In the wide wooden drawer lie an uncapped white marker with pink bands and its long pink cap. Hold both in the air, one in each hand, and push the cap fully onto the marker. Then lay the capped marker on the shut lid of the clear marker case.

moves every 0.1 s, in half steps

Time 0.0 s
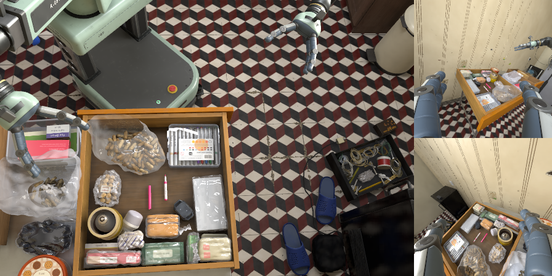C569 R430700318568550446429523433126t500425646i512574647m488574647e396677374 L577727405446509416417476551126t500575645i512426647m488426647e587718466

R500498500
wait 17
Rt500501500i500499500m500499500 L499498499t500499500i500501500m500501500
R503506497500500503500t500512500i500488500m500488500 L485506487504500496500t500488500i500512500m500512500
R507512493501502507500 L466514471509498492500i500512500m500512500
R511522489504504513500t500510499i500490499m500490499 L440528450514498483500t500489500i500511500m500511500
R514530486507506516500t500507499i500490499m500490499 L417536433520496478500t500493500i500511500m500511500
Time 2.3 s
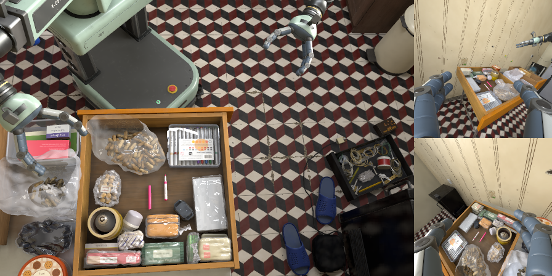C569 R431702317566552445428522434109t500436646i512562647m488562647e398677373 L573728402447513416416477550110t500564646i512437647m488437647e582717463

R517536483507506518500t500506500i500489500m500489500 L405542423523496475500t500494500i500511500m500511500
R519538482507506518500t500506500i500488500m500488500 L402544420524494473500t500495500i500511500m500511500
R520538483505506517500t500506500i500488499m500488499 L402546420524496473500t500494500i500511500m500511500
R519538485505506517500t500507500i500488494m500488494 L402546420524496473500t500493499i500511495m500511495
R520538486505506520500t500508500i500488489m500488489 L400546418526496472500t500492499i500511491m500511491
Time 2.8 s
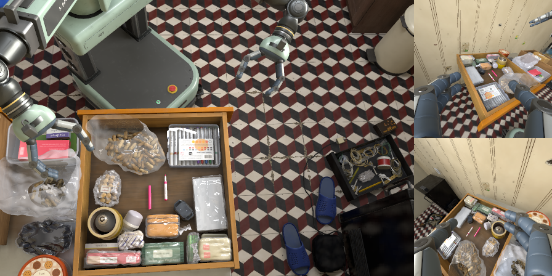C569 R434711314556563446423515438080t500446646i512543645m488543645e405679371 L551740384455539420411486543081t500554646i512455646m488455646e560713449

R521538488505506520500t500509500i500487486m500487486 L400544418524494473500t500491500i500513485m500513485
R523540489505506520500t500509496i500489490m500489490 L399544420523494472500t500491496i500511488m500511488
R523540489507506518500t500509492i500490494m500490494 L400546421523496472500t500491493i500511493m500511493
R524542490507506518500t500509489i500491498m500491498 L399546420524496473500t500491489i500510497m500510497
R523542492507506518500t500512487i500488499m500488499 L400546418524496473500t500488487i500513499m500513499
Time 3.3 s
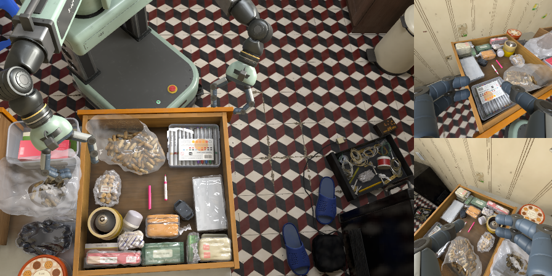C569 R438719311545572446419507442050t500460640i512527631m488527631e414682368 L532749368466558426408496539052t500541641i512472631m488472631e536711431

R526542495507506518500t500510491i500495500m500495500 L400546418524494473500t500490491i500506500m500506500
R524542496505506520500t500508495i500495500m500495500 L400546418524494473500t500492495i500505500m500505500
R525542497505506520500t500506499i500497500m500497500 L400544418524496473500t500494499i500503500m500503500
R524542499505506520500t500506500i500497500m500497500 L400544418523496472500t500495500i500503500m500503500
R524542502507506518500t500508500 L400546418523496472500t500491500
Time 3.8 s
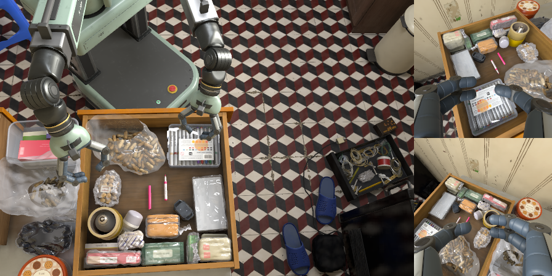C569 R443729310532579448416498445028t500473629i512518631m488518631e424686366 L511760351482576438407507536028t500527630i512482631m488482631e511711410

R525544503507506518500 L403548418523496475500t500493500
R524544505507506518500t500505500 L410554420521496476500
R524544507507506518500t500500499i500499499m500499499 L420560424520496478500t500500499i500502499m500502499
R523544509505506517500t500505497i500495498m500495498 L436568431516496482500t500496497i500505498m500505498
R523544512504506518500t500502499i500498499m500498499 L453574437511498486500t500499499i500502499m500502499
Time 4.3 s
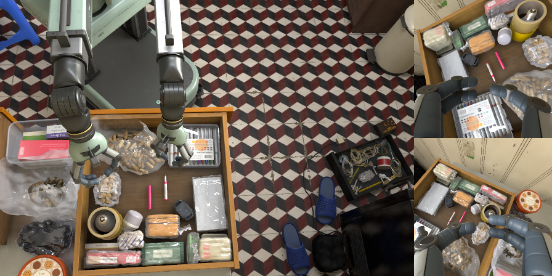C569 R448740311517586451415488449018t500481628i512516630m488516630e434691365 L490774332500588452409520536017t500519629i512485630m488485630e489717386

R521544513505506520500t500506498i500495498m500495498 L474582447t500495498i500503498m500503498
R520542514507506518500t500500502i500502501m500502501 L489584455503500497500t500500502i500497501m500497501
R515536513507504516500t500499502 L500574466
R511528511504504513500 L502556476
R506514509i500502501m500502501 L502534487
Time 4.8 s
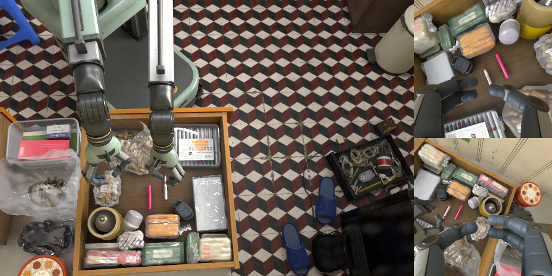C569 R451749313504589455415479452015t500483629i512515630m488515630e443696365 L487790323503589455409521536017t500517630i512484630m488484630e484731375

hold
hold
R501498501
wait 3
L501496501
R501496501
hold
L503496500
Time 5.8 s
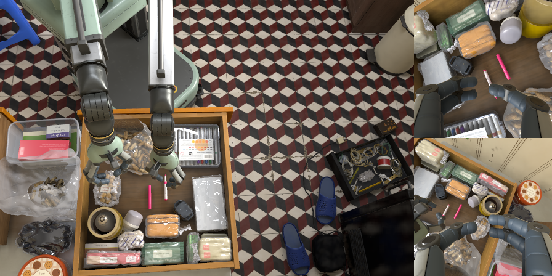C569 R452750314503589455415478452016t500483630i512516631m488516631e444697366 L487792322503589455409521536017t500518630i512484630m488484630e484732374

R501498501
hold
L501498501
R501502501 L501502501
R501516501e500518500 L501516501e497518500
R501534501e500536500 L501534501e497536500
R501552501e500552500 L500552500e497554500
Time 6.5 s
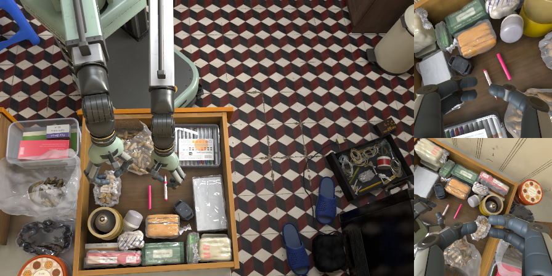C569 R452753314503589455415478452016t500483630i512516631m488516631e444699366 L488795322503589455409521536017t500518630i512484630m488484630e485735374

R501554501e500554500 L500554500e497556500
R501554501e500554500 L500554500e500556500
R501548501e500550500 L500550503e499550501
R500536500e500540500 L501536501e499540501
L501518501
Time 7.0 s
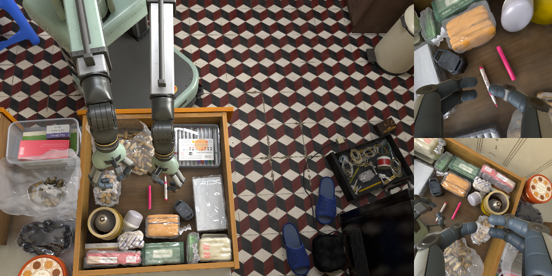C569 R452764314503589455415478452016t500483630i512516631m488516631e444710366 L487806322503589455409521536017t500518630i512484630m488484630e485746374

hold
hold
hold
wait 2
L500500500
R501498501 L499504499
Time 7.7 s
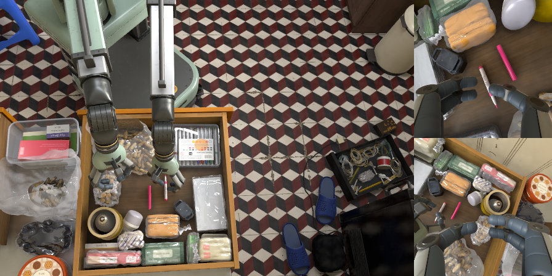C569 R452765314503589455415478452016t500483630i512516631m488516631e444711366 L487807322503589455409521536017t500518630i512484630m488484630e485747374

L499508499
L497510497
L499510496499500499500
L499510496
L499512496
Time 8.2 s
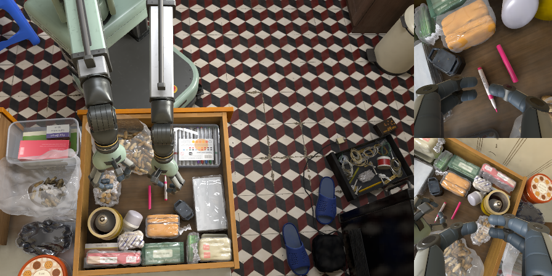C569 R452765314503589455415478452016t500483630i512516631m488516631e444711366 L487809321504589454409522536017t500518630i512484630m488484630e484749373

L497512497
L497512497
L497510497
L499510499
L499510499
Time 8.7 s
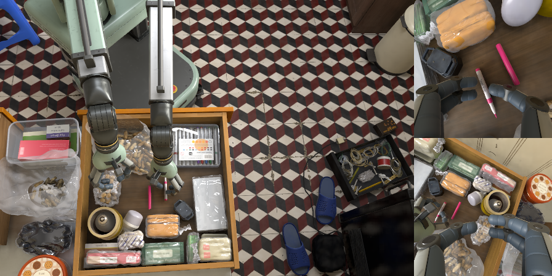C569 R452765314503589455415478452016t500483630i512516631m488516631e444711366 L486812320504589454409522536017t500518630i512484630m488484630e483752373

L500510500
L500510500
L501512501
L501512501
L501510501
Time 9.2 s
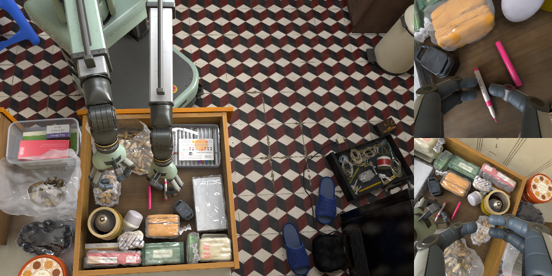C569 R452765314503589455415478452016t500483630i512516631m488516631e444711366 L486815320504589454409522536017t500518630i512484630m488484630e483754372

L501498501
hold
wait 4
Lt500499500i500501500m500501500
L500500500t500494500i500505500m500505500
L500502500
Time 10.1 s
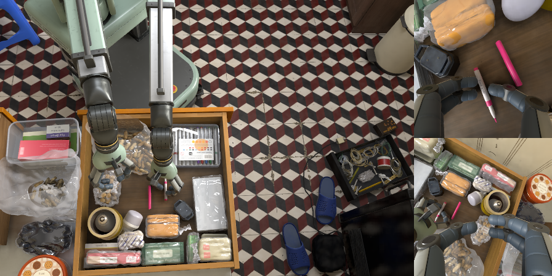C569 R452765314503589455415478452016t500483630i512516631m488516631e444711366 L486815320504589454409522536014t500516630i512485630m488485630e483754372

L500504500i500505500m500505500
L501504501t500497500i500505500m500505500
Lt500497500i500505500m500505500
Lt500497500i500505500m500505500
Lt500499500i500505500
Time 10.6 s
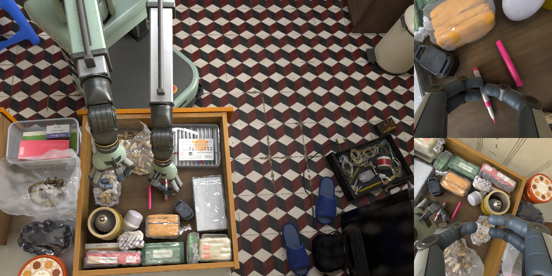C569 R452765314503589455415478452016t500483630i512516631m488516631e444711366 L487815320504589454409522536002t500510630i512492630m488490630e484754372

Lt500500499i500500499m500501500
Lt500498498i500500499m500502499
Lt500496497i500500498m500503498
Li500501499
Li500502499m500504499
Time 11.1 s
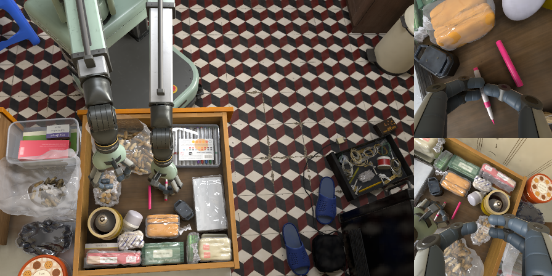C569 R452765314503589455415478452016t500483630i512516631m488516631e444712366 L487815320504589454409522536001t500510629i512494629m488490630e483754372

hold
Li500501500
hold
Lt500496498i500501500m500505499
L501492504t500494497i500502499m500507498
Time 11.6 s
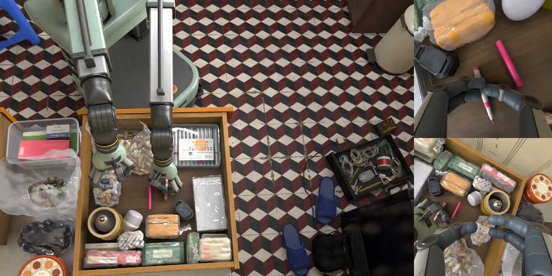C569 R452765314503589455415478452016t500483630i512516631m488516631e444712366 L486815320504589454409522536000t500510629i512495629m488490630e483754372

L504478507m500507497
L508458511t500493496i500503499m500508496
R503500503 L514438514499498501500t500496498i500501501m500507497
R513512507 L525426514496494510500t500497498i500499501m500506497
R525528512 L535420510493488518500t500497498i500499501m500506497
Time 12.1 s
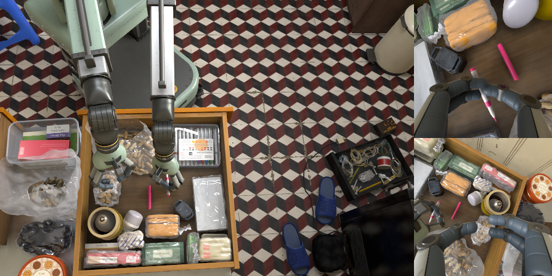C569 R452765314503589455415478452016t500483630i512516631m488516631e444712366 L488806322503589454409521535000t500508629i512498628m488491631e485747375

R542548520 L547426502491482528500
R555566527 L551436495490478532500
R563578530 L555446491490476535500m500507497
R563582530 L554450489488476537500
R559582526 L552450488490476538500
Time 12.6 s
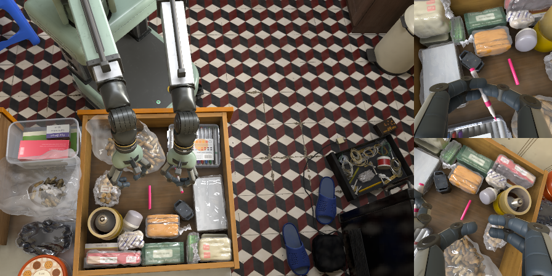C569 R462778318502589455415478452016t500483630i512516631m488516631e453723370 L497794321492585448402504521000t500508629i512498628m488491631e500738378

R552582522 L554452489490474538500
R544580513 L554452489490474538500
R537580506 L554452489488474537500
R527578499 L551452489487476538500
R521574496 L552454488487474538500
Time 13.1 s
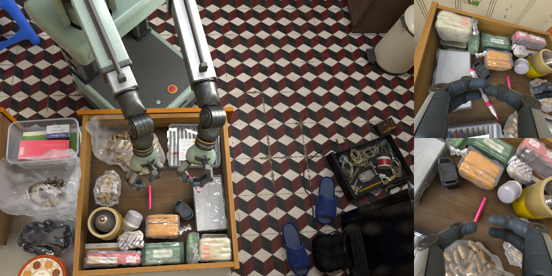C569 R472797322502589455415478452016t500483630i512516631m488516631e460737371 L509783318479575438403474501000t500508629i512497628m488491631e516734381

R514562494 L551454489488474537500
R510548496 L551454489488476537500
R506528497 L544460491491480531500
L533468493493484524500
L520480497494490514500
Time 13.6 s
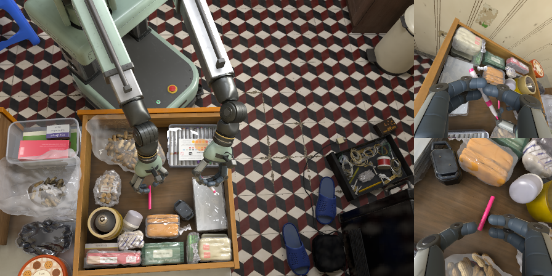C569 R474807321502589455415478452016t500483630i512516631m488516631e462745370 L519775316473565429413452490000t500508629i512497628m488491631e527732383

hold
hold
L500498500500500500500t500497499m500506496
hold
L500498500
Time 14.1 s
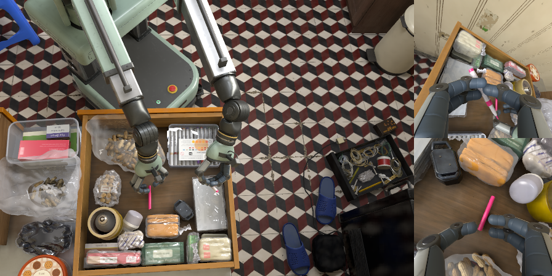C569 R474807321503589455415478452016t500483630i512516631m488516631e462745370 L520773316473562427415448488000t500508629i512497628m488491631e528732384

R500502500
R499506499
R499510496
R499510496
R499510496
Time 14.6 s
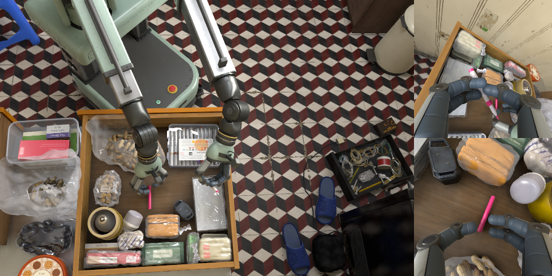C569 R474808320503589455415478452016t500483630i512516631m488516631e462746369 L520773316473562427415448488000t500508629i512497628m488491631e528732384

R497510497
R497510497 Lm500507495
R499510496
R499510496 Li500501500m500508495
R499512496
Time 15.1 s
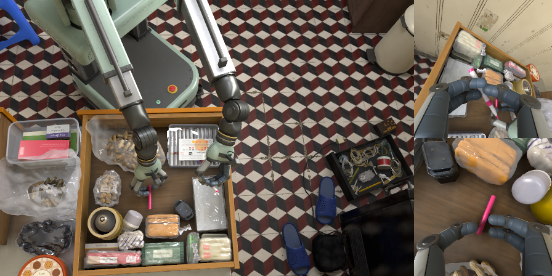C569 R474811319503589455415478452016t500483630i512516631m488516631e462748368 L520773316473562427415448488000t500508629i512498628m488492631e528732384

R499512499
R500510500 Lt500498499i500499500m500507495
R499510501 Lt500498500i500499501m500506496
R500510500
R500510500 Lm500507495
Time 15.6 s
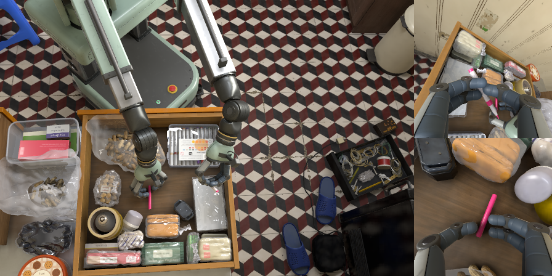C569 R473814319503589455415478452016t500483630i512516631m488516631e462751368 L520773316473562427415448488000t500508630i512498628m488492631e528732384

R501510501 Lt500497499i500501500
R501510501 Lt500496498m500508495
R500498500
Lt500498499i500499500m500507495
Rt500498502
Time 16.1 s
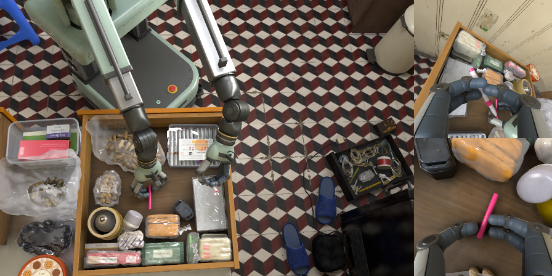C569 R474815319503589455415478452016t500483629i512516631m488516631e462751367 L520773316473562427415448488000t500508630i512498629m488492631e528732384

hold
hold
hold
R501500501t500502501i500498500m500498500
R501504501t500505500i500495500m500495500 Lt500497498i500501500m500508494
hold
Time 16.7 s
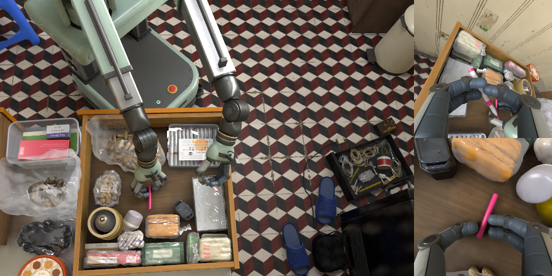C569 R474815319503589455415478452013t500485629i512515631m488515631e462751368 L520773316473562427415448488000t500508629i512498628m488492631e528732384

R499506501t500504500i500495500m500495500 Lt500497499
Rt500503500i500495500m500495500 Lt500498500i500499501m500506496
Rt500500501i500495500m500495500
Rt500498500i500495500m500495500
Ri500495500m500495500
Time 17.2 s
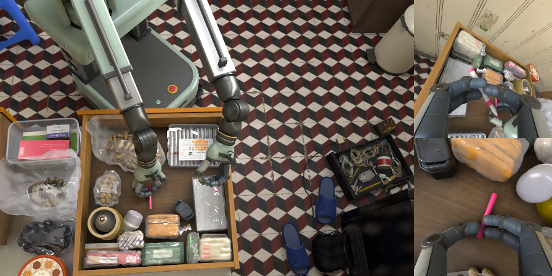C569 R474815319503589454415478452004t500488630i512508630m488509630e462752368 L520773316473562427415448488000t500508630i512498628m488492631e528732384

Ri500501500 Lt500497498m500507495
Rt500502499i500501500m500500501 Lt500496498i500501500m500508495
Rt500504498i500500499m500499499
Rt500505498i500498499
Ri500497499m500497499
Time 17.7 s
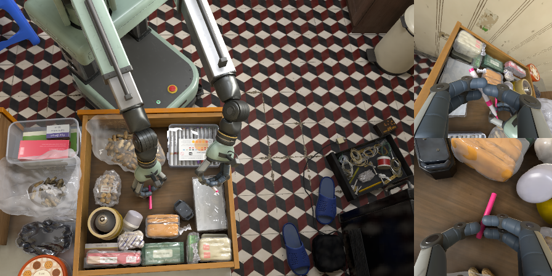C569 R473815319503589455415478452002t500488629i512506629m488508629e462752367 L520773316473562427415448488000t500508629i512498628m488492631e528732384

hold
hold
R500490503t500505498i500498500m500495499
R500476506i500498499
R500454508t500506497i500498499m500493497
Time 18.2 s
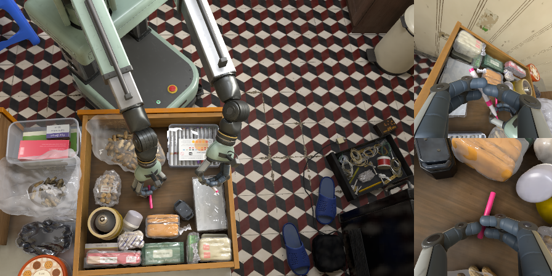C569 R473814319502589455415478452000t500489629i512503628m488509631e462751368 L520773316473562427415448488000t500508629i512498628m488492631e528732384

R501436510t500504498i500499500m500493497
R503422514503496494500t500502499i500501501m500494497
R504416516506492489500
R507420518512484480500
R511428520516478473500
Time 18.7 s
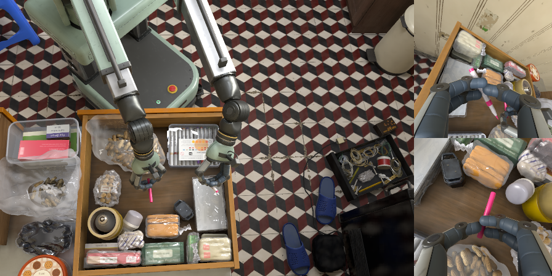C569 R474801321507590457415483450000t500489629i512503629m488509631e459738370 L520773316473562427415448488000t500508629i512498629m488492631e528732384

R514440520517474469500
R514450517519474468500t500503498
R515456516517474466500
R515458516517474466500
R517460517517474466500
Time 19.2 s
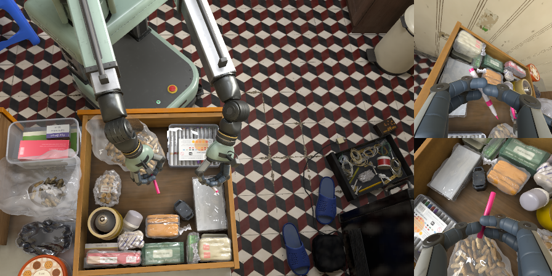C569 R478788326537589474427511433000t500489629i512503629m488508631e448730366 L520773316473562427415448488000t500508629i512498629m488492631e528732384

R517460517519474468500
R517460517519474468500
R517460517517472469500
R520460517516472468500
R524460519517474466500
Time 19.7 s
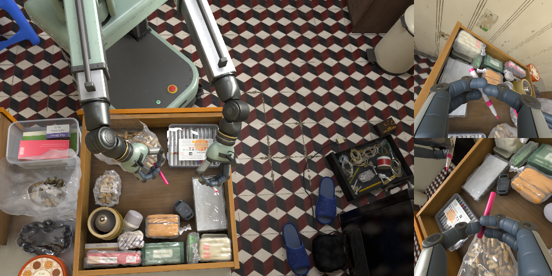C569 R482780330560580495447535423000t500489629i512503629m488508631e441728358 L520773316473562427415448488000t500508629i512498628m488492631e528732384

R534458523519474468500
R546460530517476469500t500503499
R560468533513482479500 Lt500497500m500509494
R569478536509488486500
R565488532
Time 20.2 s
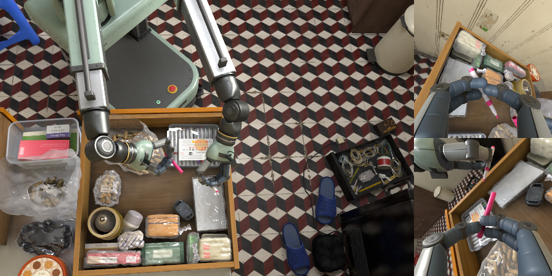C569 R493772337574566513467552421000t500489630i512503629m488508631e443728353 L520773316473562427415448488000t500508630i512498629m488492631e528732384

R552492525
R531496514
hold
hold
hold
hold
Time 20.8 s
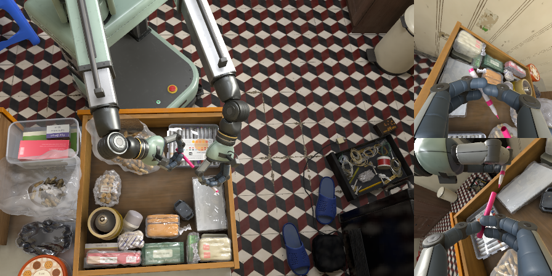C569 R499771340574565515469553422000t500489630i512503629m488508631e448728355 L520773316473562427415448488000t500508630i512498629m488492631e528732384

R500500497499498499500
R499504493499494499500
R499506490497492497500
R500506489497490497500
R500506489497490497500
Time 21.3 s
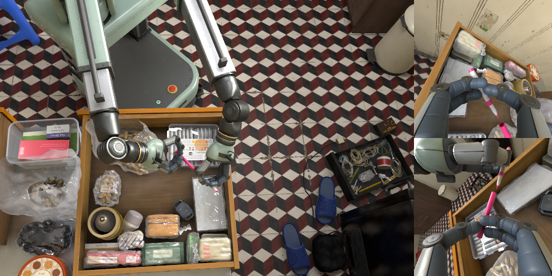C569 R499772338575564517472553420000t500489630i512503629m488508631e447730352 L520773316473562427415448488000t500508630i512498629m488492631e528732384

R502504487499490499500
R506502489
R509500489
R511498492
R511498492
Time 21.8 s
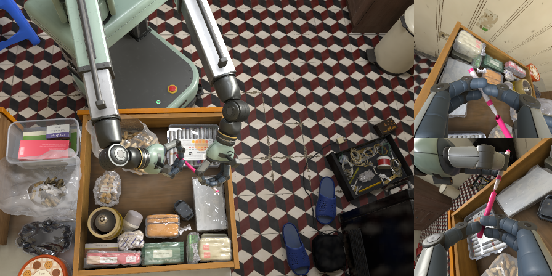C569 R500773336574564520476553418000t500489630i512503629m488508631e449731348 L520773316473562427415448488000t500508630i512498629m488492631e528732384

R511498492
R511498492
R510498490
R511498492
R511498492
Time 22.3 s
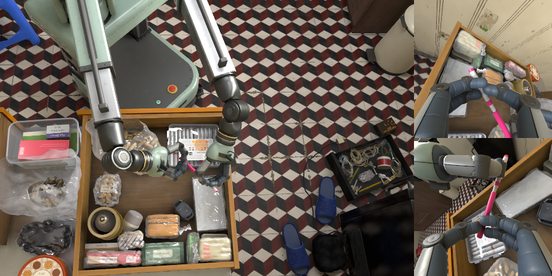C569 R502773334574564520476553418000t500489630i512503629m488508631e451731346 L520773316473562427415448488000t500508630i512498629m488492631e528732384

R510498493
hold
R504498499
hold
hold
hold
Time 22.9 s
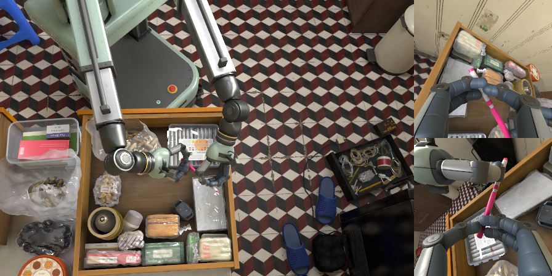C569 R504773333574564520476552418000t500489630i512503629m488508631e452731345 L520773316473562427415448488000t500508630i512498629m488492631e528732384

R500498500i500499500m500493496 Lt500495498i500501499m500510493
R501498499t500506497i500497499m500491495 Lt500491494i500505497m500513490
R503498497t500508495i500496498m500490494 Lt500488492i500507495m500515488
Lt500490494i500505496m500514489
R504496499t500509495i500497498m500489493 Lt500493497i500503498m500513491
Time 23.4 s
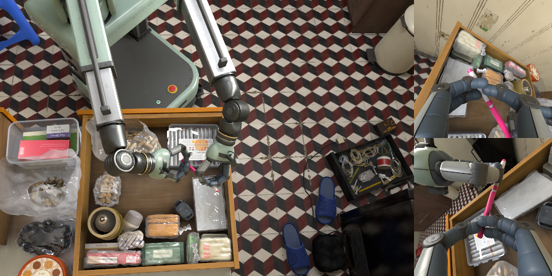C569 R504773332574564520476552418000t500490630i512500628m488508631e452731344 L520773316473562427415448488000t500507629i512500628m488492630e528732384

Lt500491495i500505497m500515490
R503498500 Lt500489494i500506496m500516489
hold
hold
R503498497 Lm500517488
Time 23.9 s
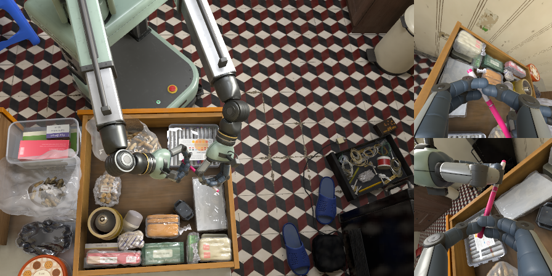C569 R505773332574564520476552418000t500490630i512500627m488508631e453731344 L520773316473562427415448488000t500507629i512500628m488492631e528732384

R506498494
R509498492
R511498492t500509494i500497498m500488492 Lt500488493i500507495m500518487
R511496492t500511493i500496498m500486492 Lt500486491i500509494m500519486
R513496490t500513491i500494496m500485490 Lt500485489i500510492m500521484
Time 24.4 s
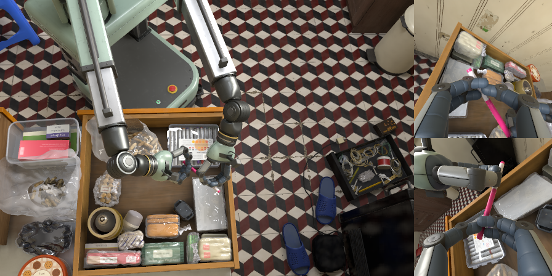C569 R506773330574564520476553418000t500490630i512499627m488508630e454731342 L521773315473562427415449488000t500506629i512500628m488491631e529732383

R513496490t500515490i500493496m500483490 Lt500484489i500511492
R513498490t500517488i500492495m500482488 Lm500522483
R511498492t500518487i500492493m500481487
Ri500492494
Rt500517488
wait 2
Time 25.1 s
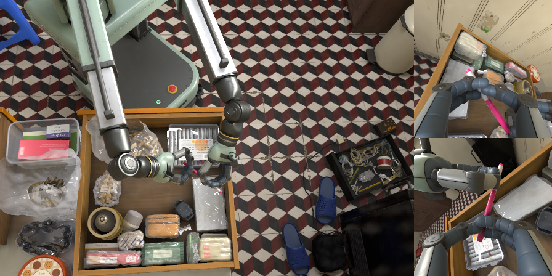C569 R507773330574564520477553418000t500491629i512498627m488507630e455731341 L521773315473562427415449488000t500505629i512501628m488491631e529732383

R501498499t500515490i500494495m500484489 Lt500487491i500509493m500521485
R497498503t500513492i500496496m500485491 Lt500488493i500508495m500520486
R494498506t500512493i500497497m500486492 Lt500489494i500507495m500519487
R491498508m500487492 Lt500490494i500506495m500518487
R490498510t500511494i500498498 Lt500491494
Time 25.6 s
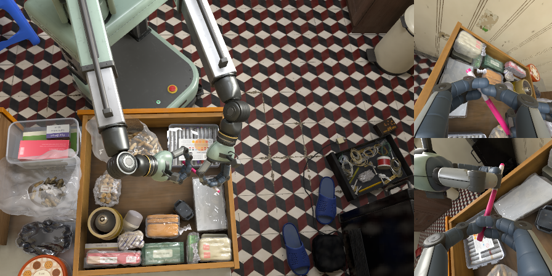C569 R506773330574564520476552418000t500491629i512498627m488508630e454731342 L521773315473562427415448488000t500506630i512501629m488491631e529732383

R489498508 Lt500491495i500505496
Rt500507496i500500499m500489493 Lt500494498i500503498m500515490
R494498506t500502499i500503501m500491495 Lt500496499i500501499m500513491
Rt500504498i500502500m500490494 Lt500495498i500502498m500514490
Rt500505497i500500499m500489493 Lt500494497i500503497m500515489
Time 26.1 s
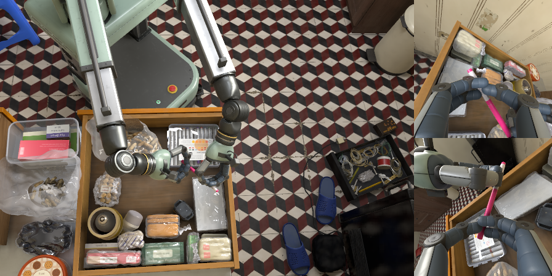C569 R505773331574564520476552418000t500491630i512500628m488508631e453731343 L520773316472563427415448488000t500507630i512500629m488492631e528732384

Rt500507496i500498499 Lt500492496i500505497m500516489
R499498501t500505497m500491494 Li500505496m500516488
R501498499t500502499i500499500m500497498 Li500504497m500515489
R503498497t500499500i500502500m500501500 Lt500493497
Rt500496500i500504500m500503500 Lt500494497i500503497
Rt500494500i500506500m500505500 Lt500496499i500501499m500511493
R501498501t500488500i500515502m500511500
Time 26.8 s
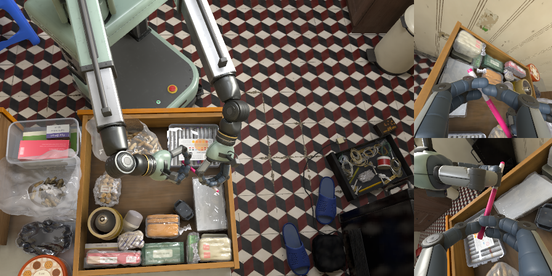C569 R505773331574564520476553418001t500488630i512502628m488510631e453731343 L520773316473562427415448488000t500507630i512500629m488492631e528732384

Rt500493499i500514502m500508499
Ri500511502m500504499 Lt500496498i500501499
hold
Rt500501500
R499496501
R490490498
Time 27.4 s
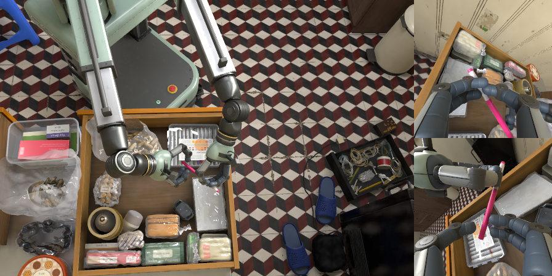C569 R505773331574564520476552418020t500481629i512517630m488518630e453731343 L520773316473562427415448488000t500507630i512500629m488491632e528732384

R479480496
R462466487
R448456478 L500498503
R434452464 L498502513506500494500
R427454454 L494508525513500490500
